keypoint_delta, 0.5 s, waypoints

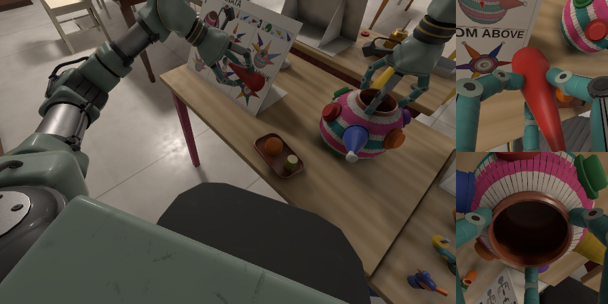R 387 336 390, 0 100 -1, 70 0 71, 89, tips 0 -55 146, 45 25 147, -45 25 147. L 45 341 511, 75 67 1, 63 -70 -35, 32, tips 0 26 146, 15 -9 142, -23 -14 146. Base. Head 20 56. Camera 512, 0 83 56, 100 0 0

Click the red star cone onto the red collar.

R500500500511500510489500490t499515498i484486497m520491497 L579490451476510438544455472t500486495i499503499m512517492 B500500500
